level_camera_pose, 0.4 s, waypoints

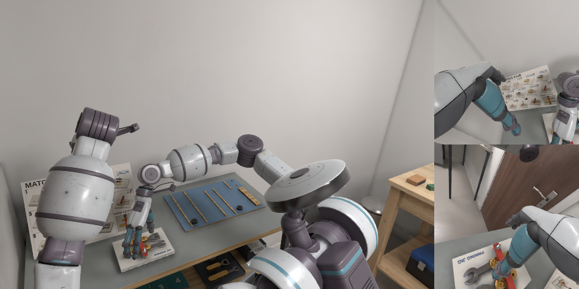R -257 781 859, -1 100 -2, -28 -2 -96, 119, tips 22 -14 152, 34 128 154, 9 130 154. L -367 435 793, -11 97 23, 71 24 -67, 119, tips 22 14 152, 30 -130 154, 6 -130 154. Base. Camera 884, 1 40 92, 100 -3 0
R436695465499600498472498404119t500500500i500500500m500500500 L408609448489597523571524433119t500500500i500500500m500500500 B500500500

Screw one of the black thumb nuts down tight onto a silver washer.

R442687470499600498476498403097t500517501i500490500m500489500
